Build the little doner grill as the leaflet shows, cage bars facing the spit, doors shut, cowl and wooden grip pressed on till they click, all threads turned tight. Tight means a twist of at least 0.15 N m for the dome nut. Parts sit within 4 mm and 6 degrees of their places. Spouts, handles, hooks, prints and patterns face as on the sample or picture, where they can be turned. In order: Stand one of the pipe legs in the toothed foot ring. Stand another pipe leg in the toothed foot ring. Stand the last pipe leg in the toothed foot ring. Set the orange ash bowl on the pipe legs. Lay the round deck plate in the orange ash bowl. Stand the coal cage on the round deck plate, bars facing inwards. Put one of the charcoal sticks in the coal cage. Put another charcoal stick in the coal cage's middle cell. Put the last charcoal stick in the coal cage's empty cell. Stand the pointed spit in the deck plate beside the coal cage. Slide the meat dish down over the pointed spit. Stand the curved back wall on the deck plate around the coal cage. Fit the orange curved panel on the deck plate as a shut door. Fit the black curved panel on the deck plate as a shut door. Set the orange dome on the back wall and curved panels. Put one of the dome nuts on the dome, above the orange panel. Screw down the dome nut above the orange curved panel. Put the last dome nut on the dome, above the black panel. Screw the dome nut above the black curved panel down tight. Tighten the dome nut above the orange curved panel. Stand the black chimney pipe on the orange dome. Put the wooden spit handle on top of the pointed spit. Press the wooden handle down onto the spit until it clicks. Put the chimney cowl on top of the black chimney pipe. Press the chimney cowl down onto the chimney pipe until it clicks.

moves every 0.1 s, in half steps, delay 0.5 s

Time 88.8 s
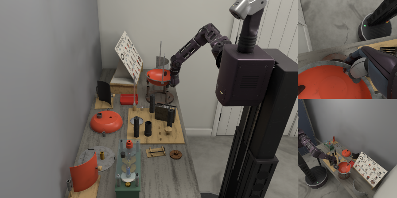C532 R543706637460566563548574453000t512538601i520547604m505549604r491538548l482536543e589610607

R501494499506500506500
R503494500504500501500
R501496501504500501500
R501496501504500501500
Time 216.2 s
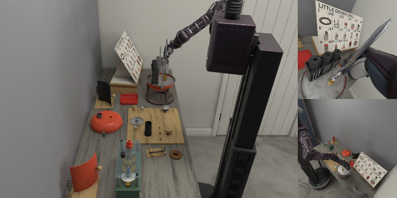C532 R534667652480597490450499586000t513531604i520548606m505540604r492537547l481535543e607582632

R500524497
R500518497
R500512497
R500506497
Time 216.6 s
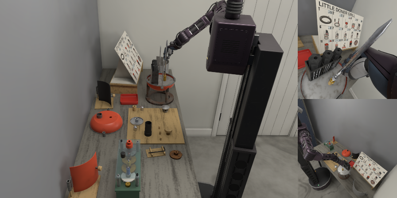C532 R534670651480597489450499586000t512531604i520548606m505541605r492537547l481535543e606583632

hold
Rt502507498m500501500
hold
Rt502505498i499493497
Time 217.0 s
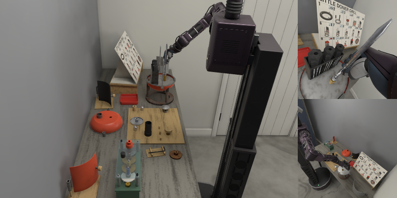C532 R534675651480597490450499586000t512531604i520548606m505541605r492537547l481535543e604586632

Rt501502499i500498499
Rt500499500i500501500
Rt500497500i500504500m500504500
Rt500495500i500505500m500506500
Rt500488500i499512499m500518500r500498503l501499503
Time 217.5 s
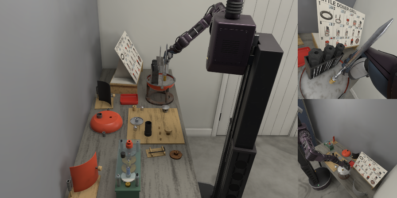C532 R534675651480597490450499586000t512531604i520547606m505541605r492537547l481535543e603586633

Rt501492501i499509500m500514501r500499503l500499503
Rt501495500i500505500r500499504l500498504
Rr500500503l500500502
Ri500499500r500500503l500500501
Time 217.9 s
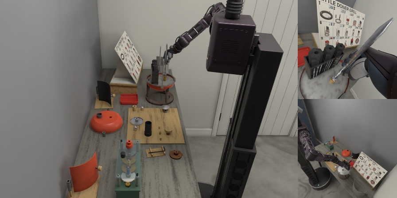C532 R534675651480597490450499586003t512530604i520549606m505542604r492537547l481535543e603586633

Rl501500501
Rr500500502l500500501
R500498500l500500501
Rl500500501
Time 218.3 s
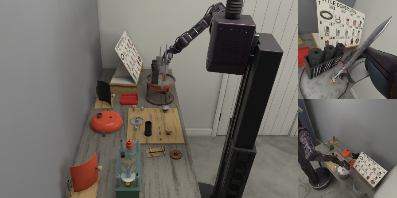C532 R534675651480597490450499586026t512520605i520559606m505558605r492535551l481534546e603586633

Rr500499501
hold
Rl501499501
hold
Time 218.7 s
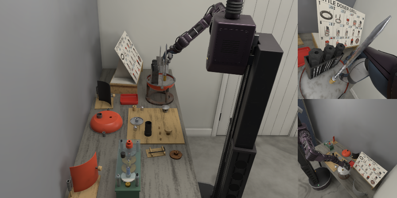C532 R534675651480597490450499586026t513520604i520558606m505558605r492535554l482534548e603586633

hold
R508496503t500496500i500504500m500504500
R517492508
R530486515499500501500
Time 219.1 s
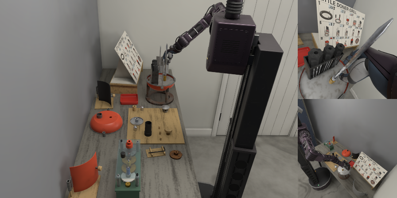C532 R534675652480597490450499586026t513520604i520558605m505558605r492534555l482534549e603586633

R538476521499502504500
R531454534496506510500
R514434542493508518500
R482422544493508518500
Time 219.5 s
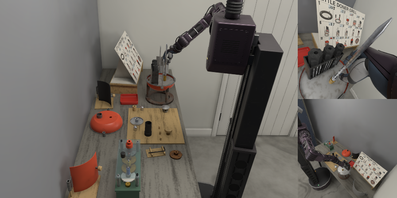C532 R534675652480597490450499586027t513519604i520559606m505559605r492534555l482533550e604586632

R453416541494508517500e501484499
R428422524494506511500
R414430504497504508500
R415450472497502506500
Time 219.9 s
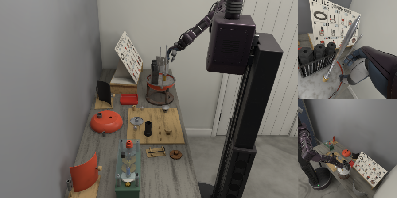C532 R541670657476597489451499587033t513516604i520562606m505562605r492534555l482533550e609581631

R422464442
R435480415499500504500
R445496400
R459514394
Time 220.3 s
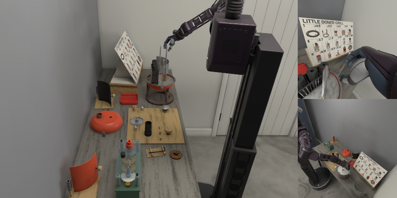C532 R533653665465592486456497590033t513516604i520562606m505562605r492534555l482533550e611576631

R467526391499498501500
R474538393
R481546397499498501500
R486556398
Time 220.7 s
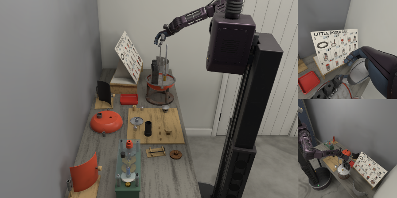C532 R517646655462591485457497590033t513516604i520562606m505562605r492534555l482533550e605580632

R486564404500496500500
R486570407
R487574414497496500500
R488580418
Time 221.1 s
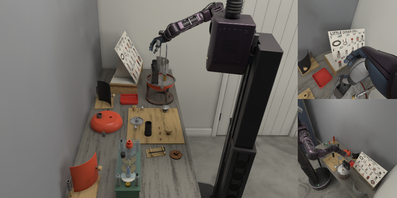C532 R510650634461591484456497590033t513516604i520562606m505562605r492534555l482533550e599587633

R487584422499496501500
R484588428500496500500e457576466
R483592432500496500500e457574461
R480594438500496500500e462572456
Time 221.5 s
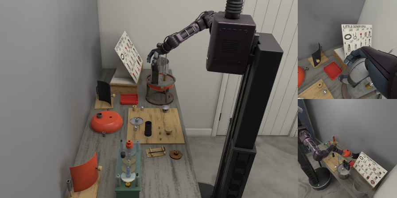C532 R507663615461590483455497589033t513516604i520562606m505562605r492534555l482533550e589600632

R481598442497496500500e467570451
R480600446e470568445
R477602452499496501500e470566439
R474602458e470562434
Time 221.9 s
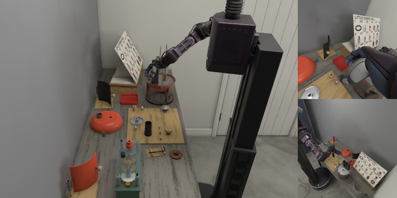C532 R504680599461590481453498588033t513516604i520562606m505562605r492534555l482533550e580616626

R473602462499496501500e470556431
R473598468e470550428
R474586475499498501500e470542431
R480564483500498500500
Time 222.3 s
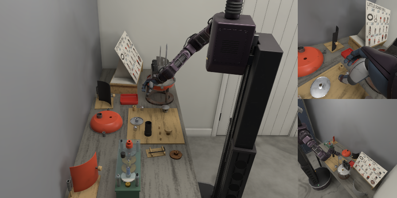C532 R500700588462590479451500587033t513516604i520562606m505562605r492534555l482533550e573630616

R486544489500498500500
R494522494
hold
hold
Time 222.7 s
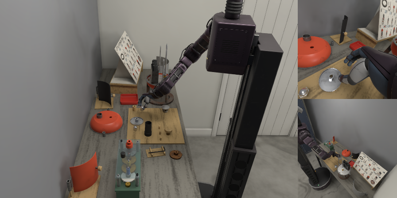C532 R494721580461589477448500586033t513516604i520562606m505562605r492534555l482533550e567642602

R500498500
hold
hold
R496510496
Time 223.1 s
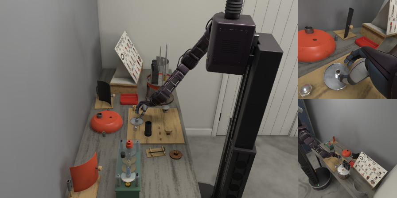C532 R491731577461589476447500585033t513516604i520562606m505562605r492534555l482533550e563647593

R493520493
R489528489
R489528489
R489526489
R491520492
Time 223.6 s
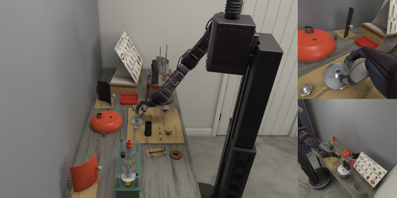C532 R491731577461589476447500585033t513516604i520562606m505562605r492534555l482533550e563647593

R494512494
hold
hold
hold
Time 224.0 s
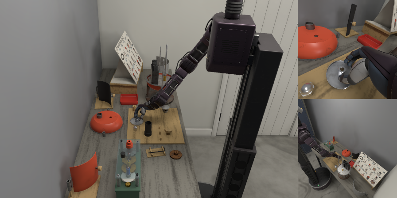C532 R489737576461589476447500585033t513516604i520562606m505562605r492534555l482533550e560649586

hold
hold
R503500500
hold
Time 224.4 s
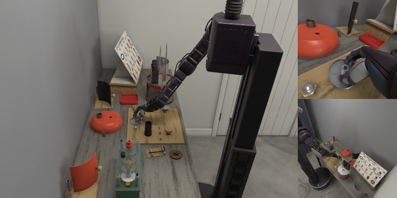C532 R488739575461589476447500585033t513516604i520562606m505562605r492534555l482533550e559650582

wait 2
Rt500505500i500494500m500495500
hold
Ri500494500m500495500
Rt500503500i500494500m500495500
Rt500503500i500494500m500495500
Rt500503500i500494500m500495500
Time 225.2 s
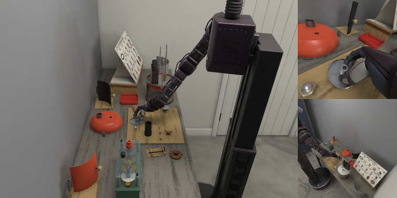C532 R488739575461589476447500585033t513516604i520562606m505562605r492534555l482533550e559650582

Rt500504501i500497500m500495500
Rt500499500i500500499m500495500
Rm500495500
Rm500494500
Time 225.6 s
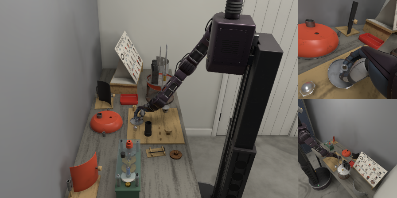C532 R488739575461589476447500585022t513521604i520555606m505556605r492534555l482533550e559650582

Rt500506499i500498500m500499499
Rt500510498i500496499m500499498r500500498l500500498
Rt500509499i500497500
Rr500500497l500500498
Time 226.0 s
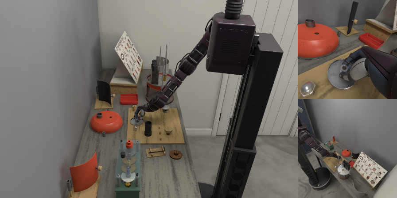C532 R488739575461589476447500585015t513523605i520552606m505550606r492534555l482533550e559650582

Ri499496499m500497499l500500498
Rt501507498i499495498m500496498r500500498
Rt501509498i499494498m500495498r500500498l501501498
Rr500500498
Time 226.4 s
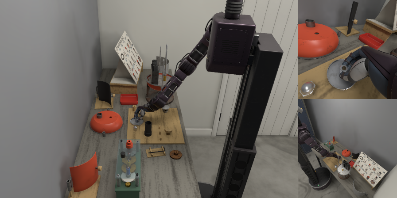C532 R488739575461589476447500585014t513523604i520551605m505549606r492534555l482533549e559650582

Rr500500498l500501498
Rr500501498
Rt501510497
Rr500501498l500501499
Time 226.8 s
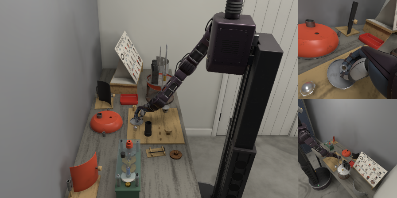C532 R488739575461589476447500585012t513524605i520551605m505548605r492534551l482533546e559650582

Ri499494498
Rm500495498r499501499l500501499
Rt502510497r499501499
R500494497t502511497
R500482497i498493498
R500474500
R500472500
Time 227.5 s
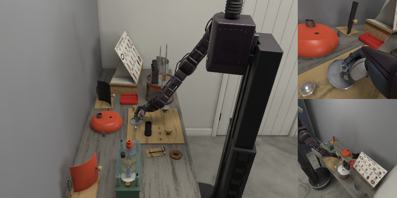C532 R488739575461589476447500585012t513525605i521551605m505548605r492535548l482535544e559650582

R501480499
R501488499
R500496497
hold
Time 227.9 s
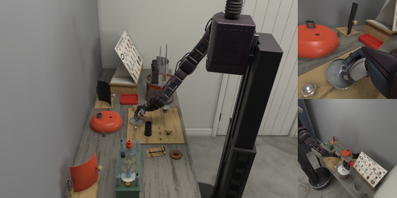C532 R488737575462589476447500585012t513525604i520551605m505548605r491536547l482535543e559650583

hold
R501480499
R501458499e504482538
R501430501500498500500e507470558
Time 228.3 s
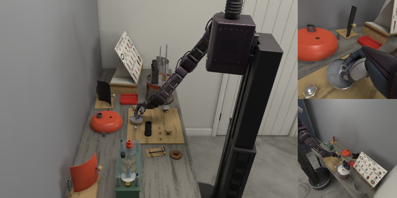C532 R488734575461589476447500585012t513525604i520551606m505548605r491536547l482535543e561649587

R501412501e510462566
R507396510500494500500e519452578
R516392518500490500500e523444582
R521388530500488500500e528436582
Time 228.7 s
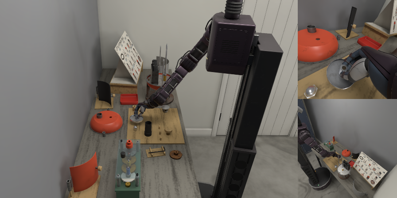C532 R488731575461589476447500585012t513525604i520551606m505548605r491536547l482535543e561648588

R527392535500490500500e533432575
R528394540500490500500e536430569
R528396540501490501500e538426564
R530396541501490501500e541422558
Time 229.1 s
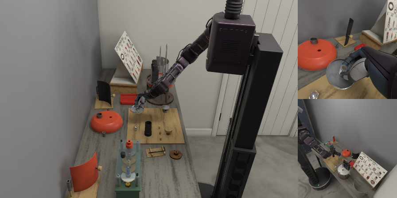C532 R489713577462589475445500584012t513525604i520551606m505548605r491536547l482535543e563641601

R528396542500492500500
R530398544500492500500
R531400542500492500500
R530408538501492499500
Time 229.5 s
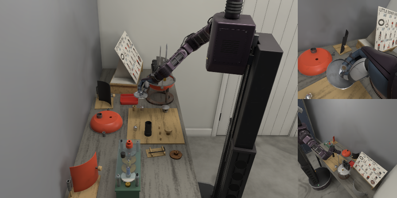C532 R495692584464589473439500579012t513525604i520551606m505548605r491536547l482535543e570628617

R527416535501494499500
R520438525500496500500
R511458517
R504478507500498500500
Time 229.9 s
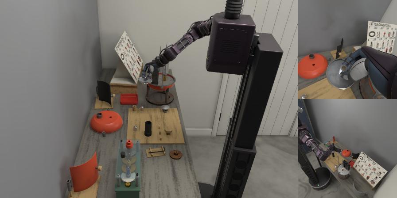C532 R501671593466589471435499576012t513525604i520551606m505548605r491536547l482535543e579612628

R501492501
hold
hold
Rt503511497i499492497
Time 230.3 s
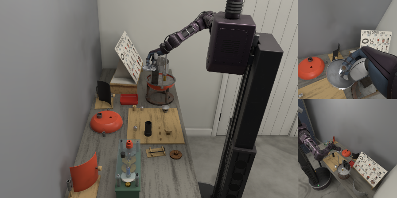C532 R506656600467590470432499573012t513525604i520551606m505548605r491536547l482535543e589598632

hold
hold
hold
R499500496
Re504508499
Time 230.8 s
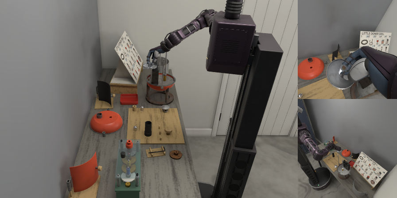C532 R506655601468590470431499573012t513525604i520551606m505548605r491536547l482535543e590596633

Re508514497
R501498499e513520496
Re513520496
Re516522496
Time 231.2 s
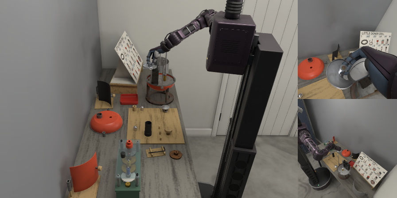C532 R506655601468590470431499573012t513525605i521550605m505547605r491536547l482535543e590596633

Re513524493
Re514530491
Re516534490
Re517542486
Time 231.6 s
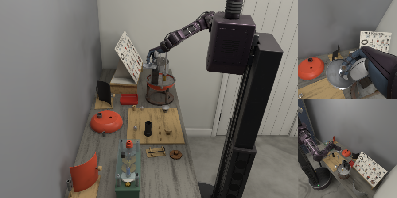C532 R506655601468590470431499573012t513525605i521550605m505547605r491536547l482535543e591599632

Re518548482
Ri498492497m500497499e520558474
Re518566467
Re513552473
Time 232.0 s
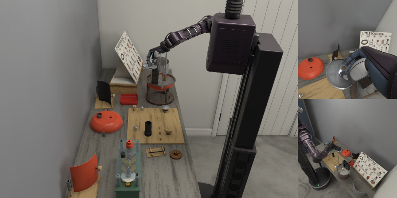C532 R506655601468590470431499573012t514525605i521550605m505547605r491536547l482535543e594604631

hold
hold
hold
R507490513500498500500
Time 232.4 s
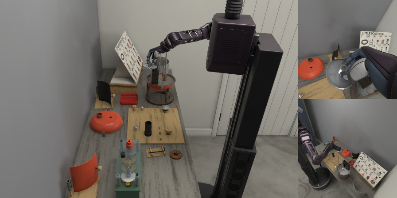C532 R506655601468590470431500573012t514525605i520550605m506547605r491536547l482535543e597614627

R516478530500496500500
R526464551500494500500e540410531
R533456564500490500500e552422518
R537452573501486499500e561452501
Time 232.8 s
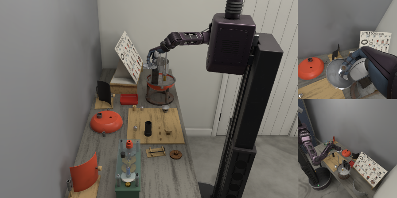C532 R506655601468590470431499573012t514525605i520550605m506547605r491536547l482535543e599621624

R541450581501484499500e564484487
R544448589501482499500e558500481
R545452593501482499500
R547456595501482499500
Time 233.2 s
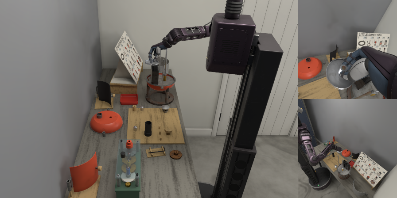C532 R510650608469590469429499570012t514525605i520550605m506547605r491536547l482535543e603611627

R548460593500482497500
R547466586500482497500
R544474581503482497500
R534488562503486497500
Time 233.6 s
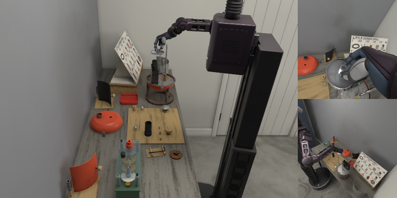C532 R519640625474590466421500561012t514525605i520550605m506547605r491536547l482535543e615605626

R521500541501490499500
R510504518
R503502503
R500500497
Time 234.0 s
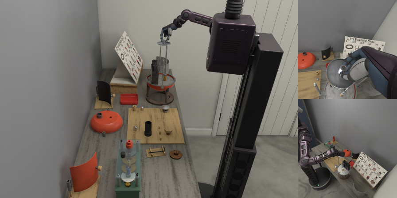C532 R529633644479590463414502551012t514525605i520550605m506547605r491536547l482535543e619606624

hold
hold
hold
R499500499503500500500
